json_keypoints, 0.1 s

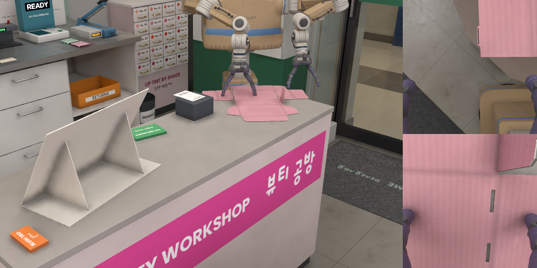R 513 -74 16, 18 0 -98, 0 -100 0, 126, tips 0 -74 146, 0 74 147. L 404 254 15, 34 6 -94, -1 -100 -7, 126, tips 0 74 146, 0 -74 147. Base. Camera 2619 -376 775, -91 6 -41, 6 100 0
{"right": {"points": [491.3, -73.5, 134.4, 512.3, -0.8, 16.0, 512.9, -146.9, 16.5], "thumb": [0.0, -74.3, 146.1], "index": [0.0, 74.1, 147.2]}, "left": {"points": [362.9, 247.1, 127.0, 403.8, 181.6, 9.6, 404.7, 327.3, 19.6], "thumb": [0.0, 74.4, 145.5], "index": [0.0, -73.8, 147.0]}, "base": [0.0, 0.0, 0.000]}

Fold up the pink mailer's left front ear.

{"right": {"points": [489.6, -71.1, 127.2, 510.9, -7.3, 6.6, 510.6, -143.9, 11.8], "thumb": [0.0, -69.7, 148.0], "index": [0.0, 74.3, 146.3]}, "left": {"points": [363.5, 240.9, 126.5, 404.5, 175.4, 9.2, 405.3, 321.0, 19.0], "thumb": [0.0, 74.7, 145.3], "index": [0.0, -73.7, 147.1]}, "base": [0.0, 0.2, 0.000]}
